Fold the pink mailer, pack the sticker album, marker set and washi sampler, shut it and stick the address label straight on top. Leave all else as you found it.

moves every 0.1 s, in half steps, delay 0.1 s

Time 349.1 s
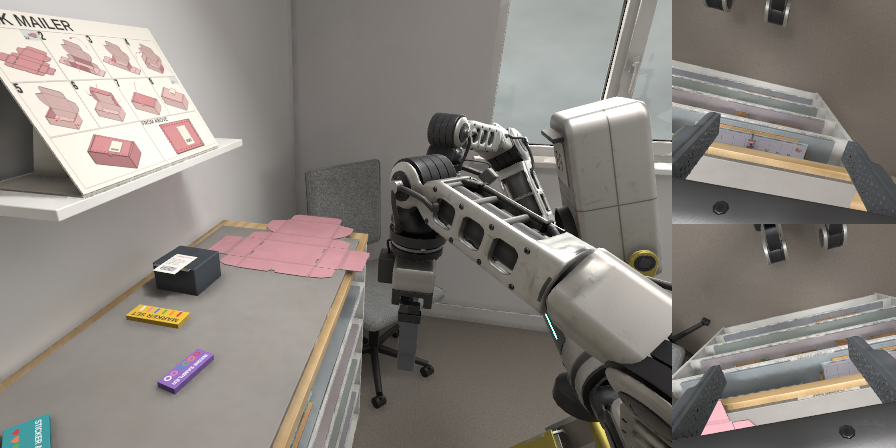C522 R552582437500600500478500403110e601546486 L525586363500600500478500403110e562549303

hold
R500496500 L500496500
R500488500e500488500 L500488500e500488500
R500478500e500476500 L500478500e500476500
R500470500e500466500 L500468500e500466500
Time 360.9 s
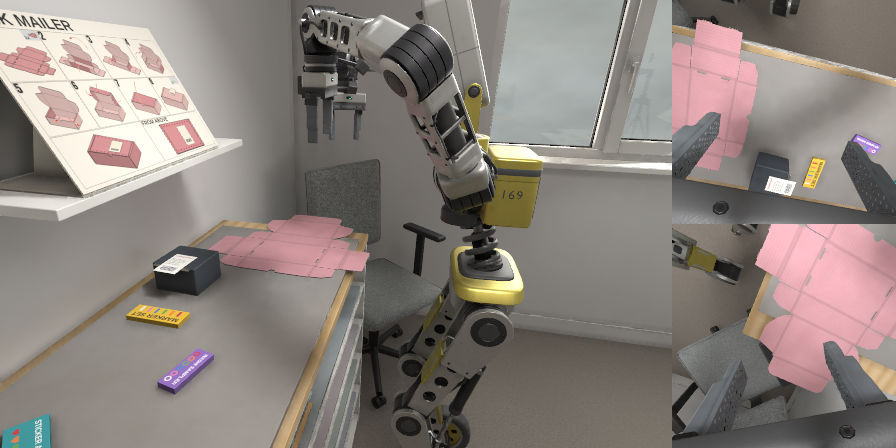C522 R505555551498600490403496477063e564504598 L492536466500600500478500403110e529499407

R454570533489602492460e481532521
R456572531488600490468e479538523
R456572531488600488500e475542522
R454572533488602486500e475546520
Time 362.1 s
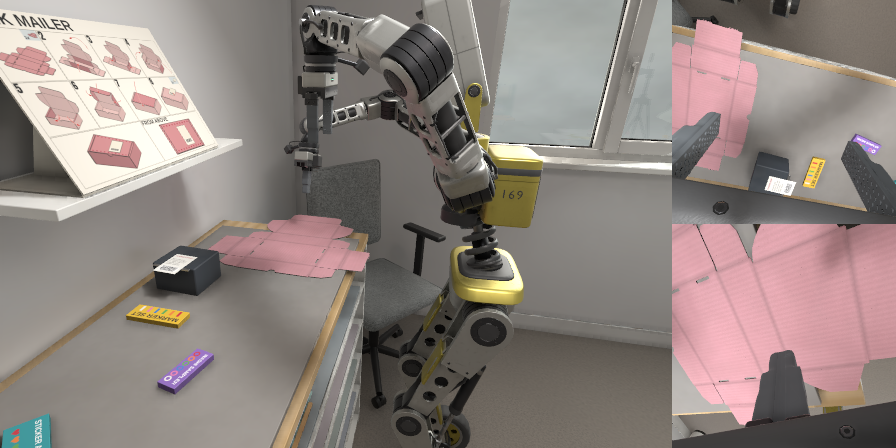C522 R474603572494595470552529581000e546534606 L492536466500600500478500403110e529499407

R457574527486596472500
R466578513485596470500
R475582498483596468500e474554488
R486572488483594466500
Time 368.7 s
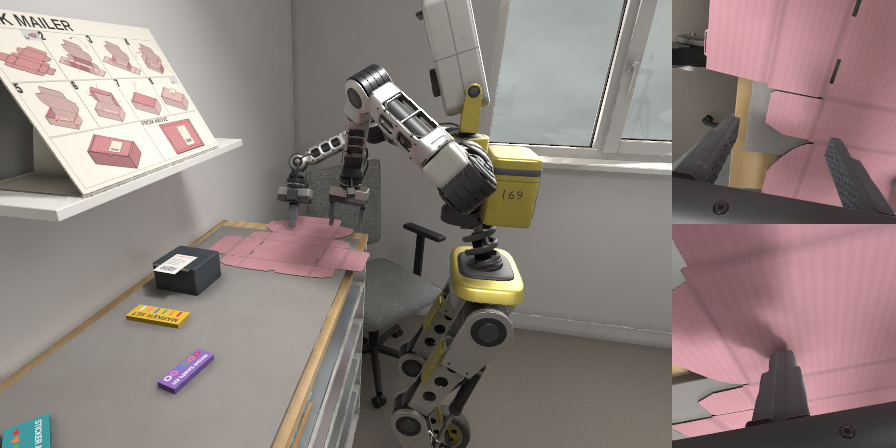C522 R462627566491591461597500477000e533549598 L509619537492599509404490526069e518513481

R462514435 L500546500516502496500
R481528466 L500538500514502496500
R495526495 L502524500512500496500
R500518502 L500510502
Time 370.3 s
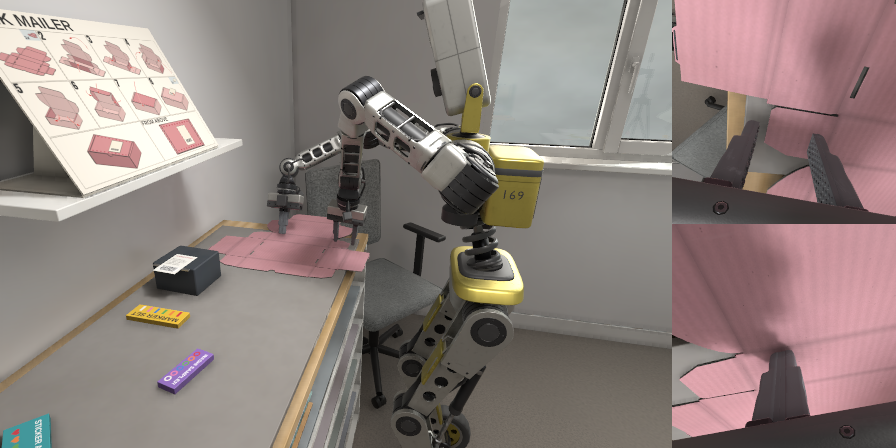C522 R457631557490591460597501477000e528553591 L508631537495598520404490526045e514520483

L479506507
L481490505
L484476504
L479460505e495482477
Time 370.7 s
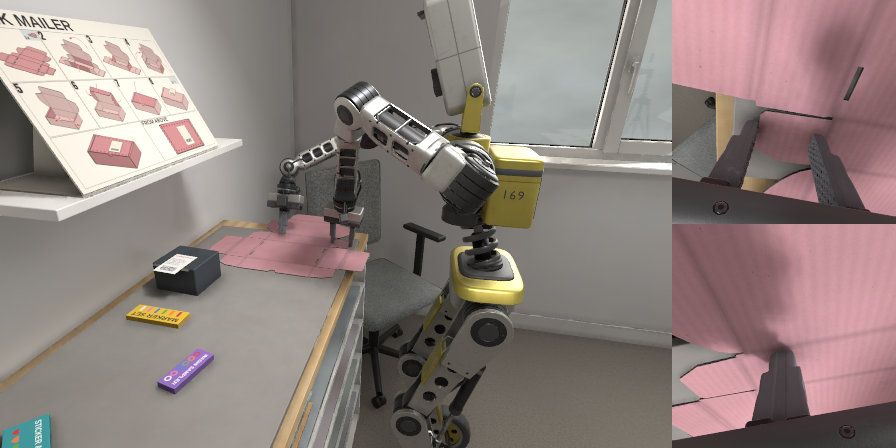C522 R457631557490591460597501477000e528553591 L506629538496598519404491526047e512520481

L469454509e490484471
L447460514e484498472
L428470521e479514479
L415488525e476530487
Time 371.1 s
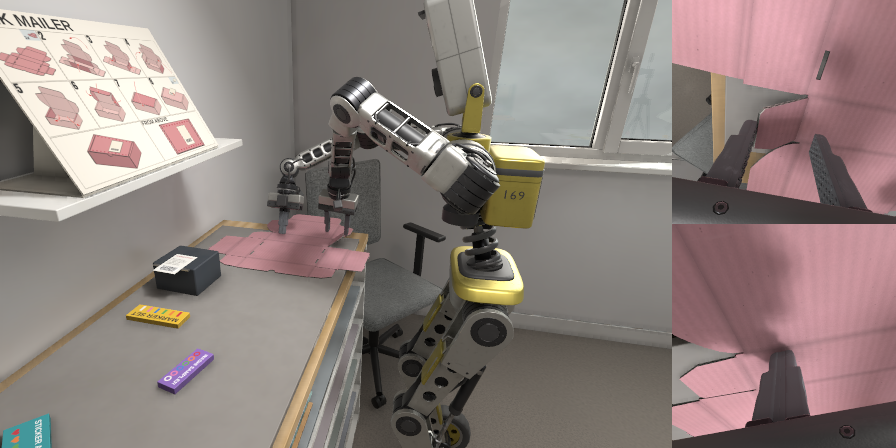C522 R457631557489591460597501477000e528553590 L500618540498598519404493526049e508520474

L411516525
L424546521
L448566516501502504500e475570510
L473576510e474576504
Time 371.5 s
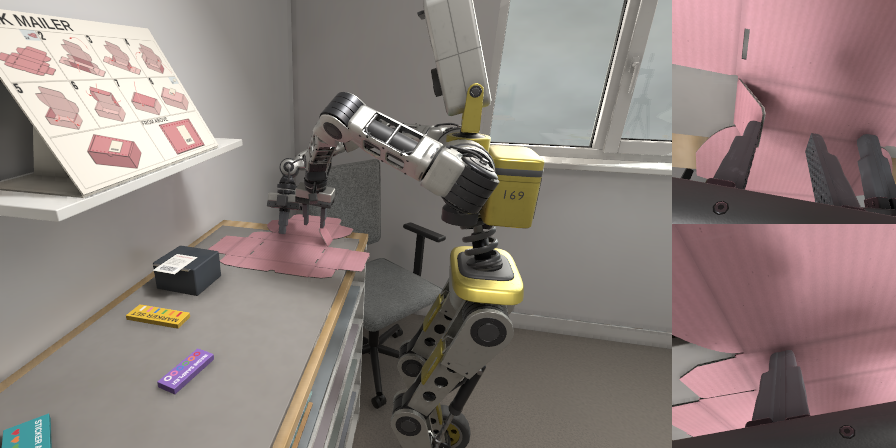C522 R457631557490591460597501477000e528553591 L484623544497598519404492527045e502531474

L471554510e484556502
L482532505e492532503
hold
hold
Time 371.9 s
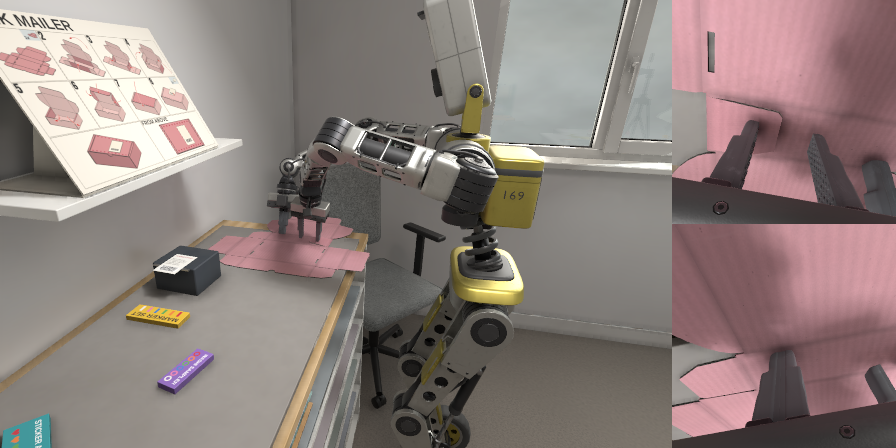C522 R457631557490591460597501477000e528553591 L481629545496598520404490527045e500539474

hold
L508478499
R500520502 L527456494
R500506502500500498500 L557466486499498494500
R500492502497498496500 L576494479496498488477
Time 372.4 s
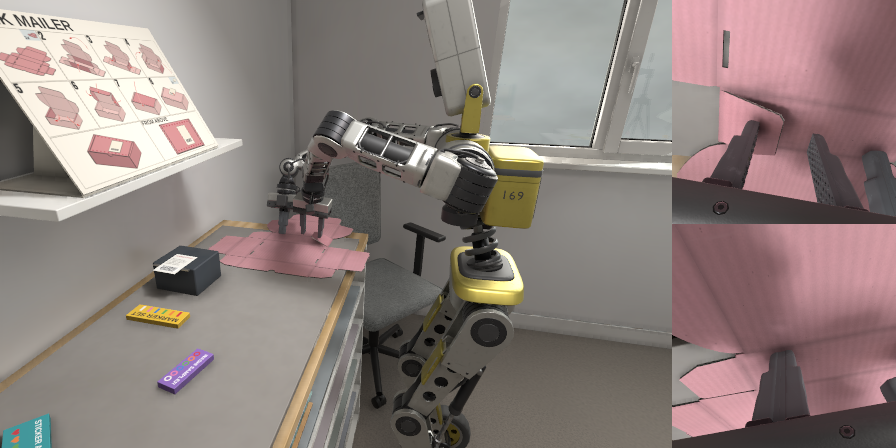C522 R457631557490591460597500477000e528553591 L486623544495598520404490526045e501532472

R500476502497498496500 L562506483496500486500
R500464500498498498500 L537506490496500488463
R502464500498498498500 L516504496499500492500
R502468500498498498500 L504504497499504496500
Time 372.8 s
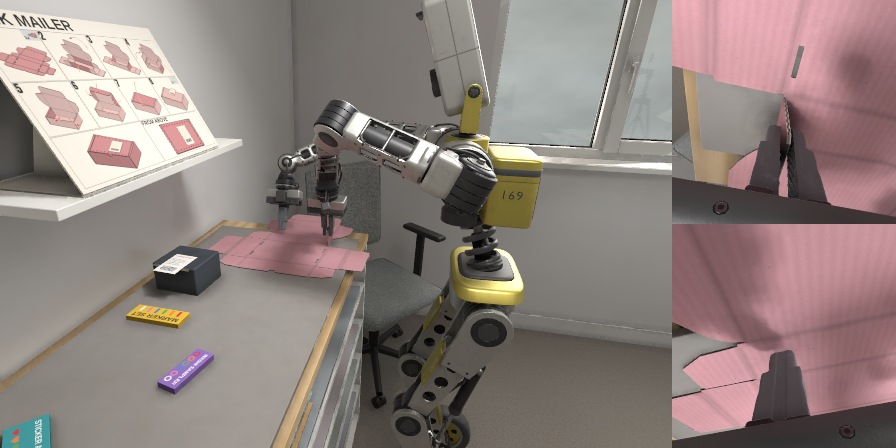C522 R457625557493591458598497479000e528550591 L497624541504598517403499526002e501530471

R506468499497498496500 L501504490500516498500
R512468498497498496500 L495504481500528500500
R515472494496498499500 L486504472500542500500
R521478491495498497500 L481504468500552500500
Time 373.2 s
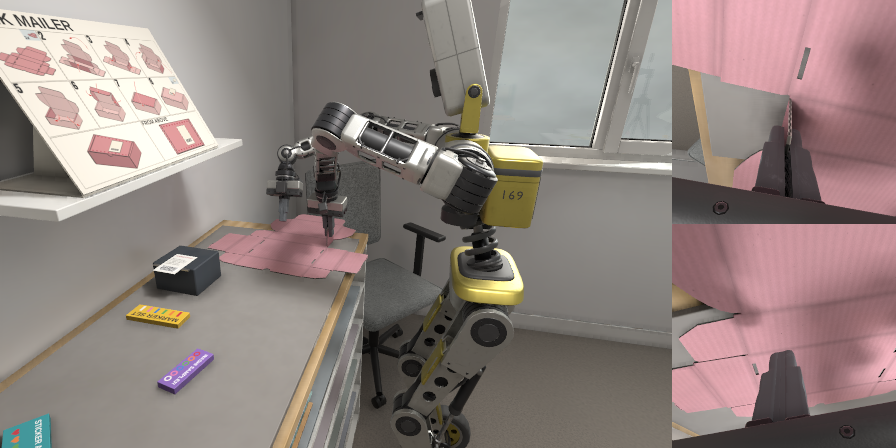C522 R459618557496590456598495480000e530547593 L496624538507598517408500540002e499532467

R527486490 L475504467500556500500
R531492489497498496500 L467504468498556500500
R533496489495498497500 L461504471498556500500
R533500489 L457504472500556500500
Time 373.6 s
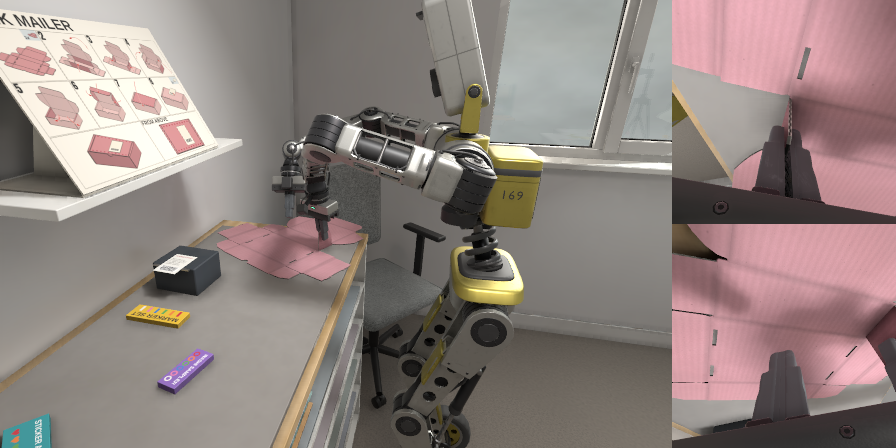C522 R466615555498589454598492482000e534544597 L491624531514598512433501574002e495538461

R531502489498498498500e516484514 L452504475500556502500
R531502489497498496500 L446504478500556502500
R533502489495498497500 L442504480500556500500
R533502489495498497500 L439504483500556500500
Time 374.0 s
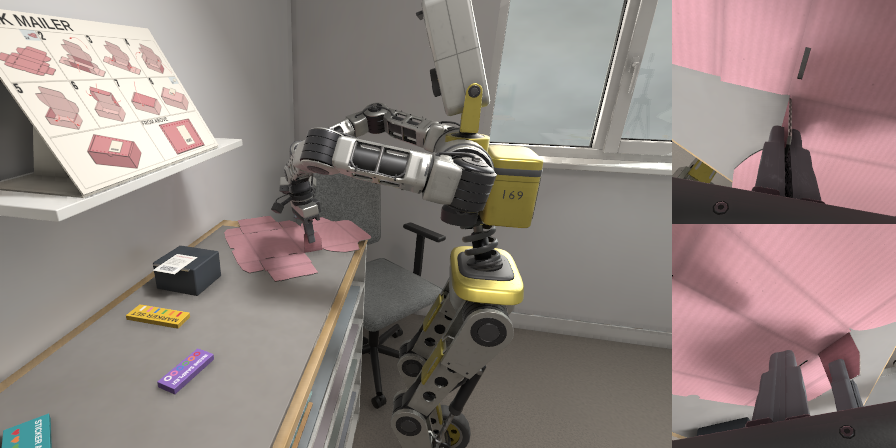C522 R473615552500588452598490483000e537541600 L480624526517598505469500595002e494545460

R532502487497498496500 L433504484500556502500
R530504487497498496500 L427504483500554502500
R531506489 L433504484500546500500
R531508491496498499500 L448504488500536500500
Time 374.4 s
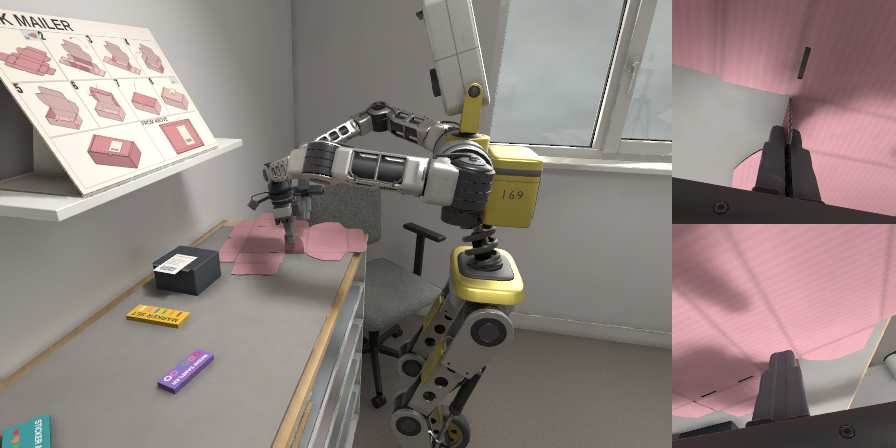C522 R480616550503586450598488484000e540540603 L466624522518598498510500600002e495552467

R529514490495498497500 L471504492498520502500
R523520491497498496500 L489504496498506502540
R517526493497498496500 L496496499500502500540
R510532497497498496500 L500486498500500500539
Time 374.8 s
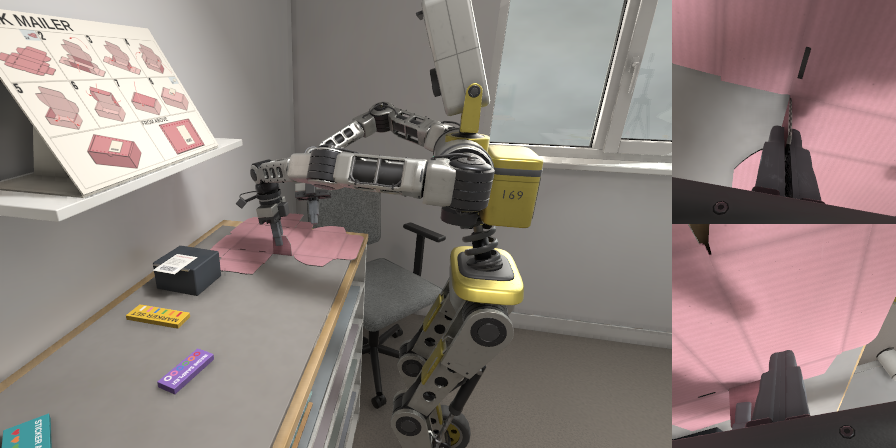C522 R486619548505585448598486486000e542542605 L461624521517598496522500597022e496554469

R506532499496498499500 L513462492503500504500
R502530500496498499500 L528444482507500507500
R500526500 L547460473507500509500
R500522498498498498500 L568496468507498509500
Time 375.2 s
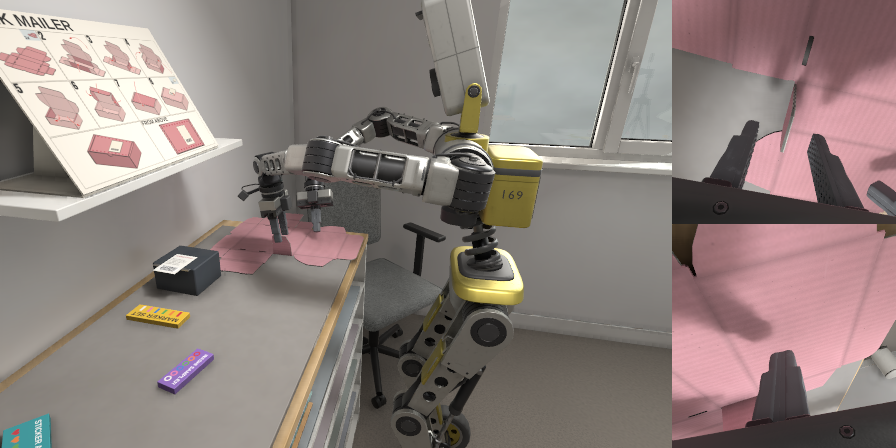C522 R487626547508584446598483488000e540547605 L465615518514599499522498597045e493543456

R498520500 L579524462509498509500
R500524500 L582540455509500507500e500474429
R500524500 L575550459509502507500
R500520500 L554554472509500507500
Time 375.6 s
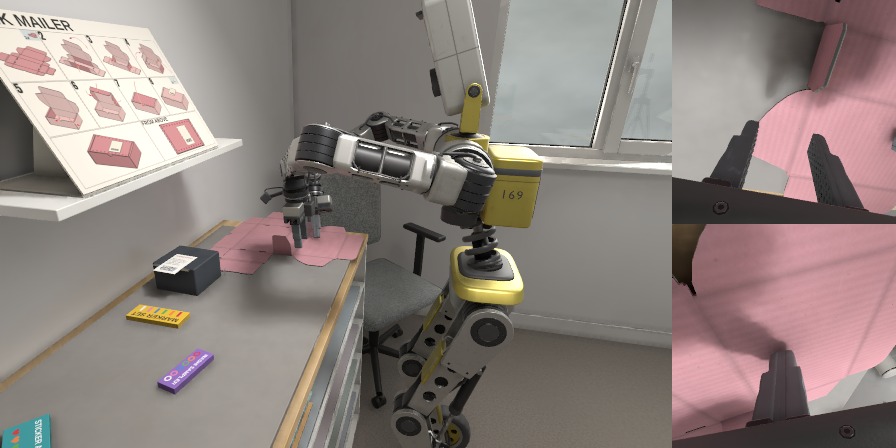C522 R487630547508583445598483489000e539550604 L481621509506600506522493597045e493537441

R500522500 L532544485507500505500
R500522500502500498500 L513522494
L502506500
hold
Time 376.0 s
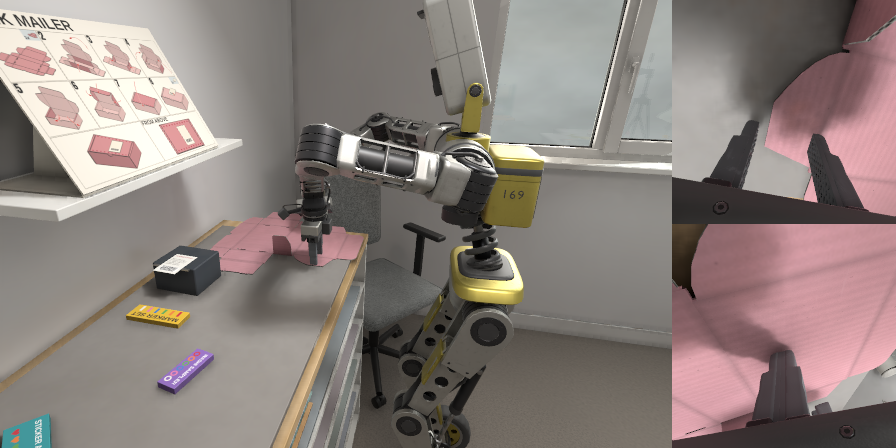C522 R487630547508583444598483489000e539550604 L488628506503599510522489597045e493538439

hold
L497516505
L497528508
L501522518
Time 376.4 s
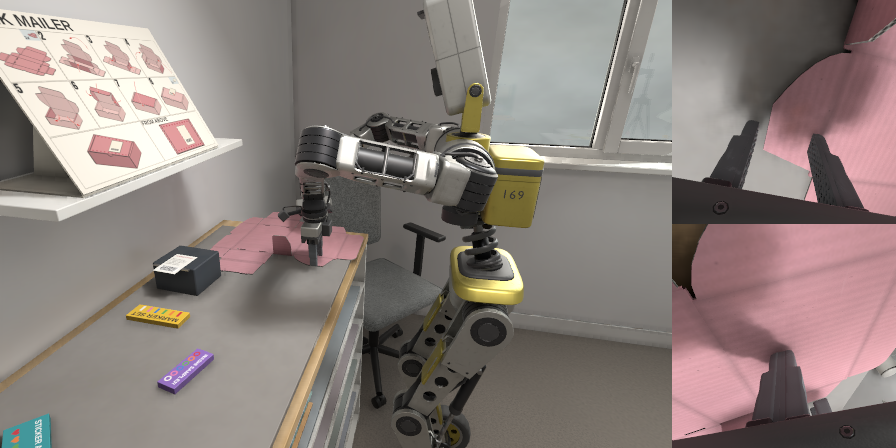C522 R487630547509583444598483489000e539550604 L488631507503599510522490597045e492540440

L504506524
L503492520
R500522500 L500480514502500500500
L503468518
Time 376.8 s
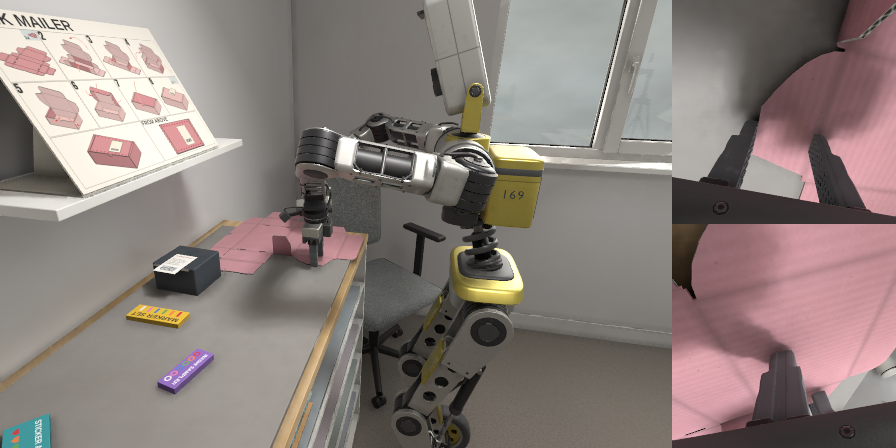C522 R487630547509583445598482489000e539550604 L488630509503600508522491597047e492539443

L504460526
L508462543
L511470561
L515488575
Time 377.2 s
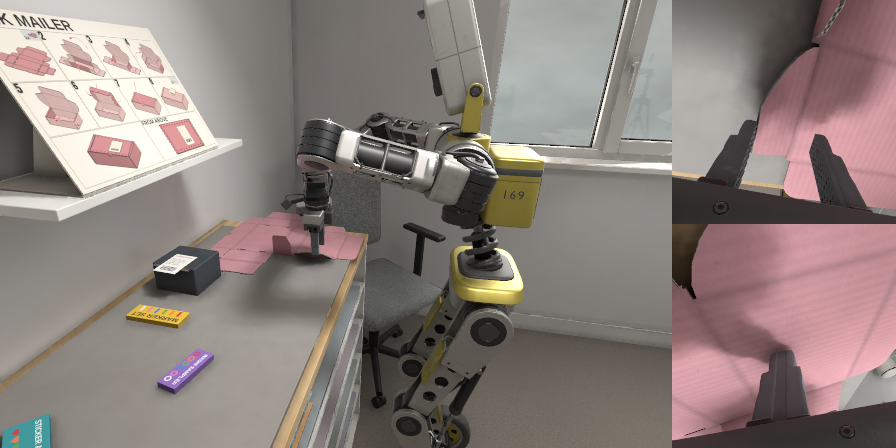C522 R487630547508583445598483489000e539550604 L490621515502600507522493597049e493535447

L515512577
L514538567
L509558547
L504568526
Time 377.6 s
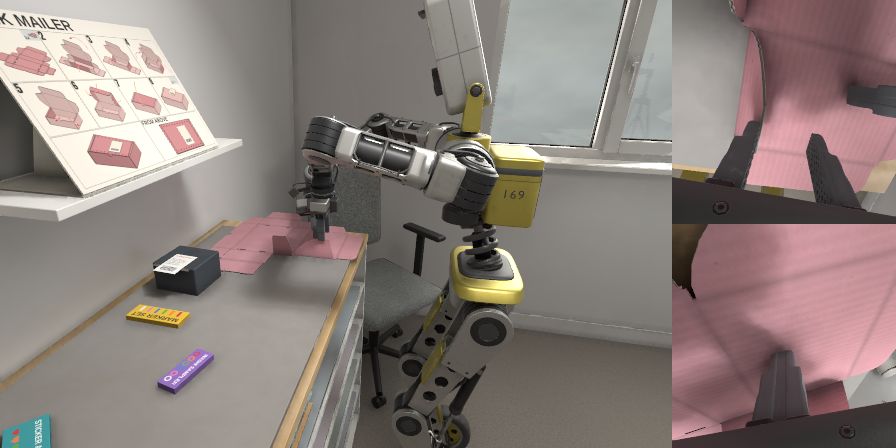C522 R487630547508582444598483489000e539550604 L493623529502600508522492597045e494539459

L501554520
L500528512
hold
hold
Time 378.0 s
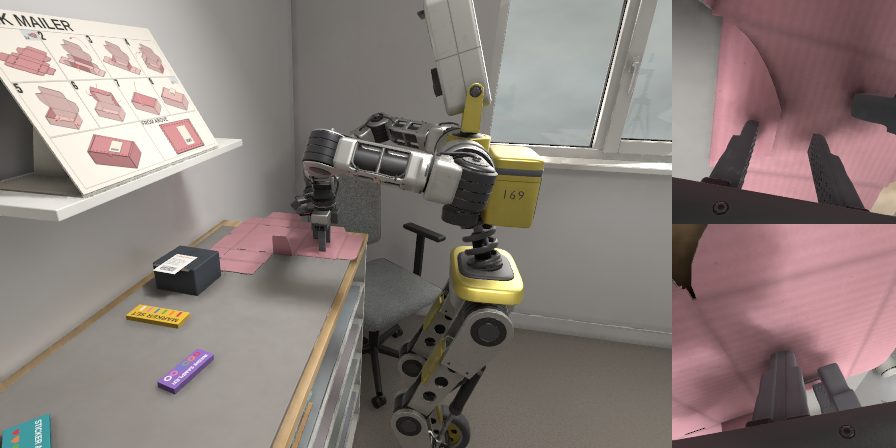C522 R487630547508583444598483489000e539550604 L494630531503600509522491597046e494543462

L496490501502496500500
L493472497504488497500
L491460493511462492500e499464468
L491460493516436487460e498464458
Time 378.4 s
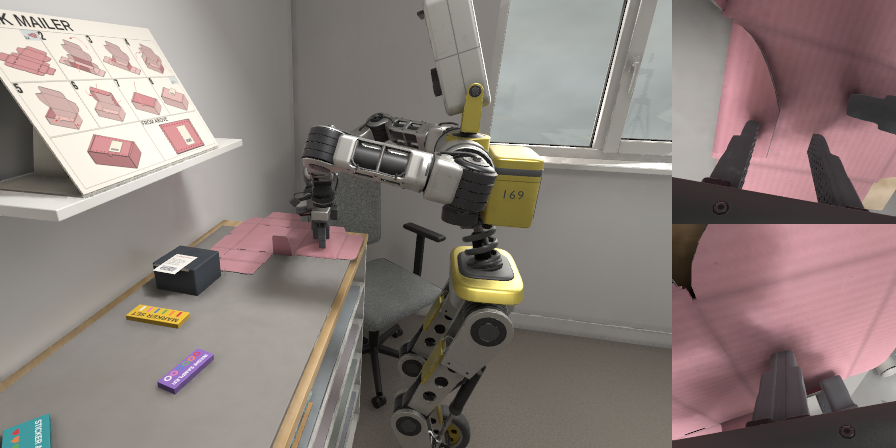C522 R487630547509583444598483489000e539550604 L493625530503599513508486599046e494539458

L487462494516424484460
L485468494513428482460
Re505524505 L489482496508454489484
Re510542511 Le501496490
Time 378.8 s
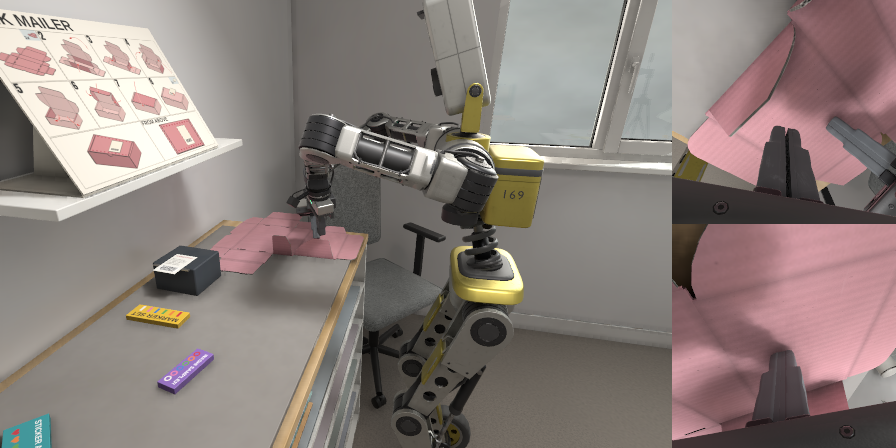C522 R487630547508583444598483489000e540551604 L491618529504597525459478589000e494534450

Re512550510 Le500500498
Re511550508
Re515552508
Re513552504 L496502501
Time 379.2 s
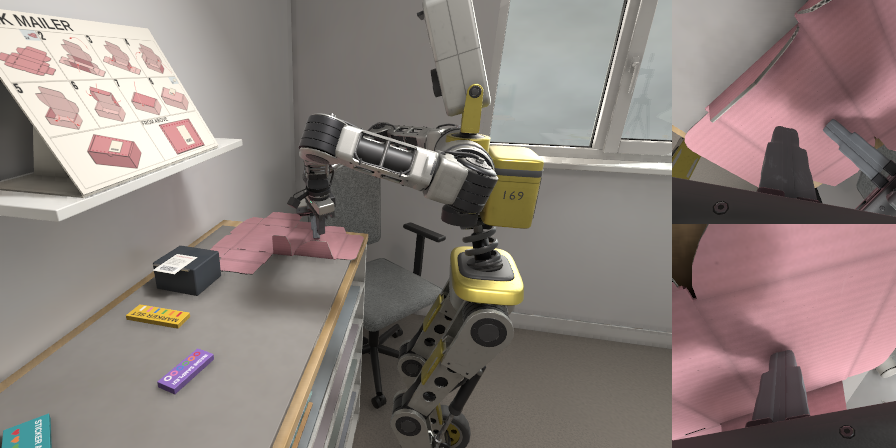C522 R487630547509583445598483489000e543561607 L491617529504597525459478589000e494534450

Re514554502
Re514552500
Re512550496
Re513554494
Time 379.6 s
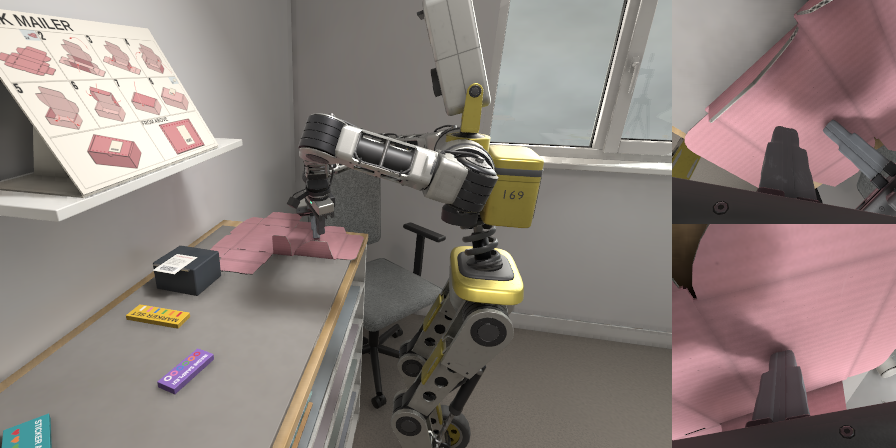C522 R487630547509583444598483489000e546570607 L490618529504597525459478589000e494534450

Re511554490
Re510552488
Re512552486
Re512554482
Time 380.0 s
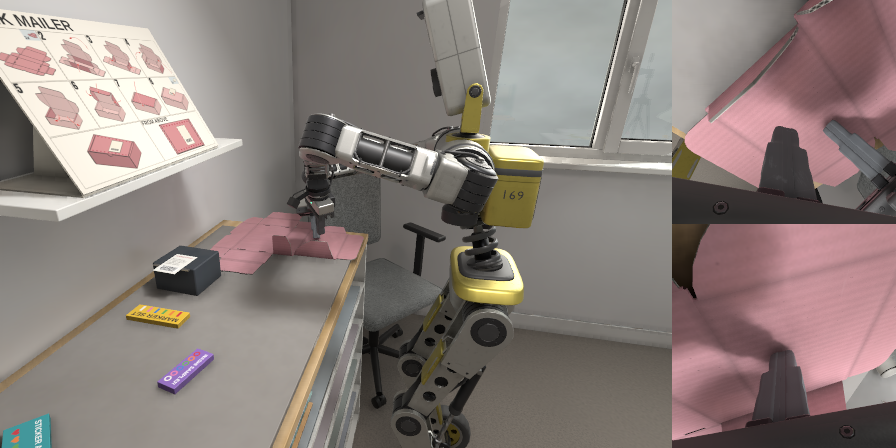C522 R487630547508583444598483489000e548580606 L490618529504597525459478589000e494534450

Re511554478
Re511554476
Re508552473
R511510504506502501540e518540485 L496508501501488496500
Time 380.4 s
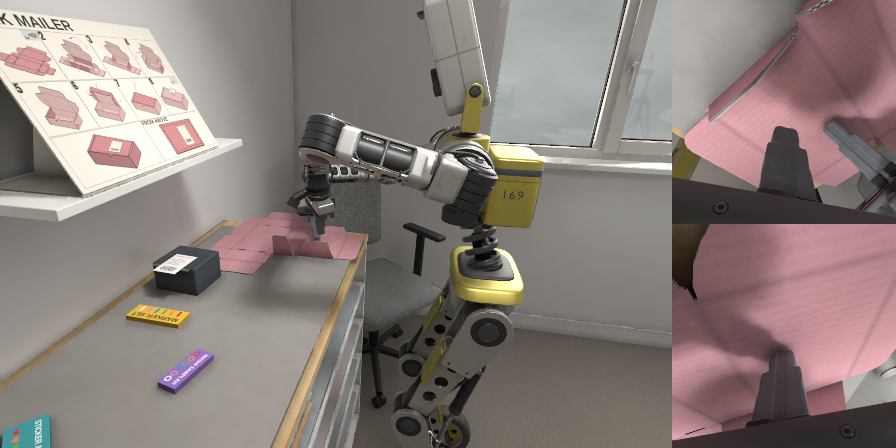C522 R487630547508583444598483489000e550591601 L490618529504597525459479589000e494534450

R537480517515506506540e539510520 L488522504506458485500
R565458519522508509540e555488544 L482534505509432476500
R581458490524508513540 L484536504510424472500
R589480461524508513540 L486536502507424469500
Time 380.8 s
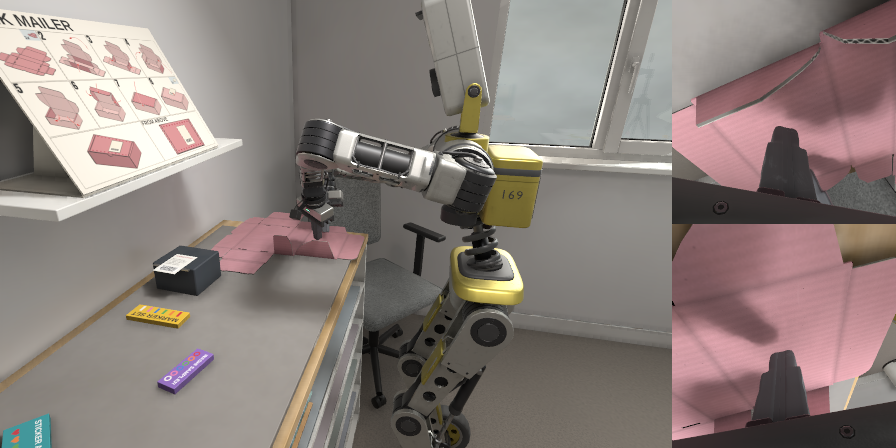C522 R499624548500590457598492482000e560590607 L487624530506594533423484561000e493538449

R589500444524508513540 L488532502507426467500
R578514440524508513515 L492528503506438471500
R557522445524506515500 L498528500502468484500
R535530461520506511500 L500526500
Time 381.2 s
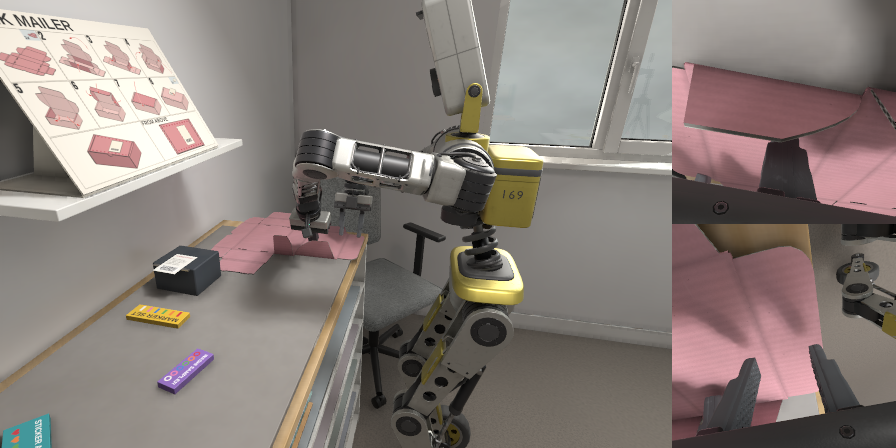C522 R516626536487596475597507476045e562593607 L486631530509591540403500522000e492542448

R512536482 L500520500500500500500
R492536499e510522488 L500522500
R477522507
R473504506
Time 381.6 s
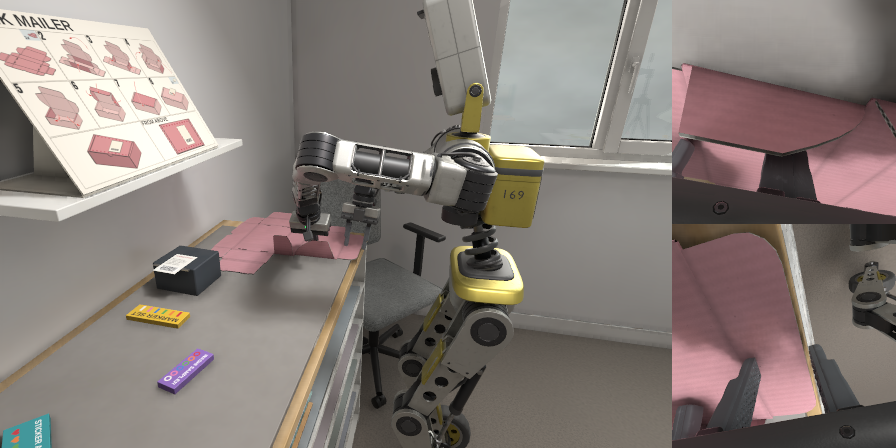C522 R516632534485597479596510475044e563597604 L486631530509591541402500522000e492543448

R477502505500500500500
R481494507
R481484507
R482472505
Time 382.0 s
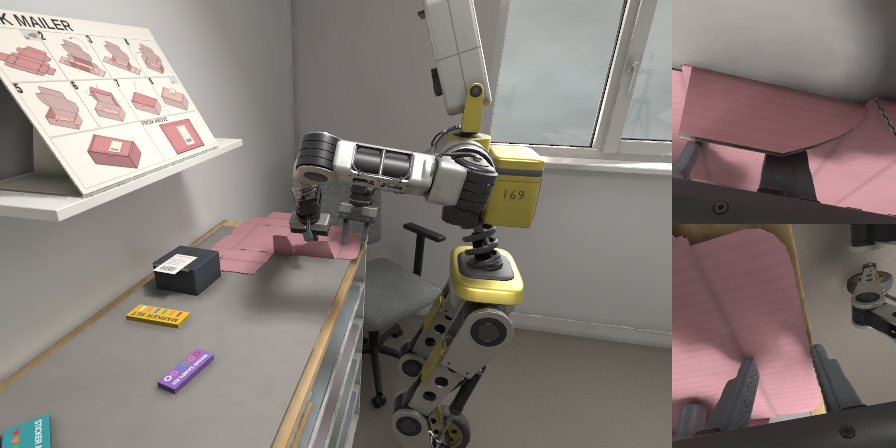C522 R514630534486597479597509476046e561597604 L485631530509591541402500522000e492543448

R481462505
R479460505
R461464510
R445474512
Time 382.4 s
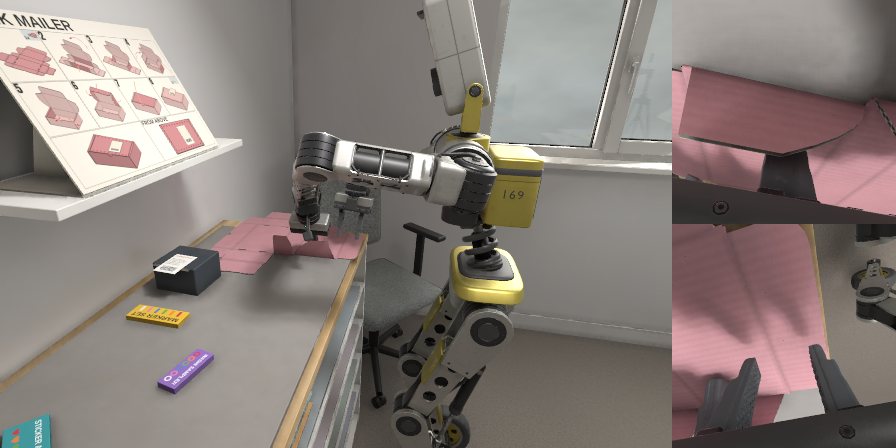C522 R509622536485597479596510475045e556594603 L485631530509591541402500522000e492543448

R438490515
R440506515
R445522512
R455534511
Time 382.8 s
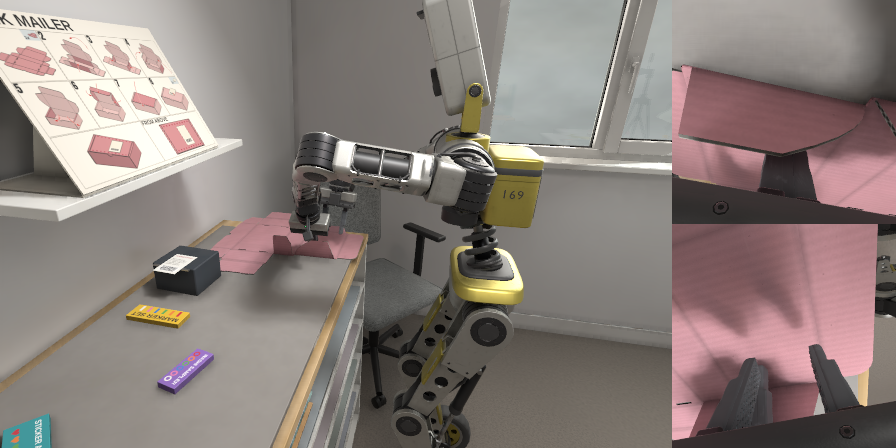C522 R496622539485597479596509475045e551593600 L485631530509591541402500522000e492543448

R469542509500500502500
R481542507
R492524503
hold
